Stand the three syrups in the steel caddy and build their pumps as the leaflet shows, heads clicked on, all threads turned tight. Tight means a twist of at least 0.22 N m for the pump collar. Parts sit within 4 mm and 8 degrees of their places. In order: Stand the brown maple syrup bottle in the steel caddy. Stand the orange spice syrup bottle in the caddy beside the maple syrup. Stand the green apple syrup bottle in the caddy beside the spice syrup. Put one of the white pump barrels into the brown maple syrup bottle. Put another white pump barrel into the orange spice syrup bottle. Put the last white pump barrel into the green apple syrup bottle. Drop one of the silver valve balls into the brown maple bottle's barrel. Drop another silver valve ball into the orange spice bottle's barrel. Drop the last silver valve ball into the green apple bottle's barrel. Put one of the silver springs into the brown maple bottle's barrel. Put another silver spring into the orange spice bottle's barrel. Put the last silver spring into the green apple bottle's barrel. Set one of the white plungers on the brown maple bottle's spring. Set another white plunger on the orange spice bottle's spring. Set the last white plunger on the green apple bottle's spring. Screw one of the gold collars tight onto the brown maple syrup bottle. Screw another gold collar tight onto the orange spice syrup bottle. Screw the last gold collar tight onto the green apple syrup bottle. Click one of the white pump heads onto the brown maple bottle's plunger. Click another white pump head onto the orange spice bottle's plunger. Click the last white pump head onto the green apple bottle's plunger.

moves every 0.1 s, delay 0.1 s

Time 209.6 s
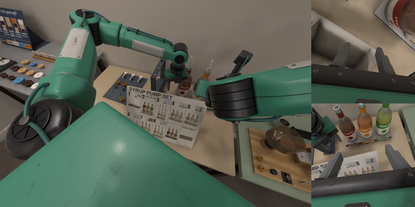C555 R549584322527563573594499466090e604496260 L520624364501600500599499517054e428546366 E535554

R495542501504499499500e488530536 L446508512500494501500
R498530498 L445508511500493501500
R498518498 L445508511500493500500
R500508498 L445508512500494500500
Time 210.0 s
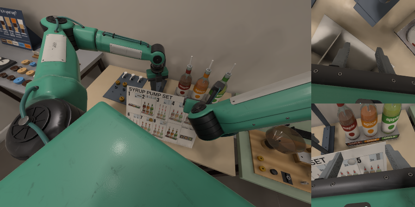C556 R547601323527559576594500467090e600506271 L496628369500600500596500526054e404550356 E535554

L446508515500494501500
L448508518500494501500
L448509521500494500500
L450508524501494500500
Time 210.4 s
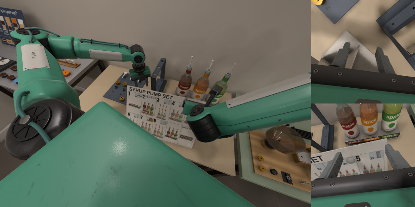C555 R547602323527559576594500467090e601507271 L472632377500600500594500535054e386554344 E535554

L451508527501493501500
L453508530500494501500
L455508533500494500500
L457508535501494500500
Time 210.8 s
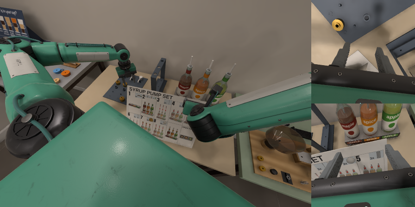C555 R547602323527559576594500467090e601507271 L450637390500600500590500544054e378556336 E535554

L459507537501494501500
L461507540501494501500e505498506
Re500500501 L462507542501494500500e510496511
L464509541501494500500
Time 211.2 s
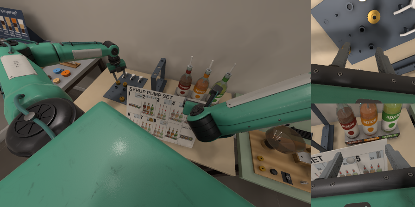C555 R547603323527559576594500467090e601507271 L432641407500600500585500552054e379556338 E535554

L467512538501495501500
L475521529501496501500
L485528518
L493524508501499500500
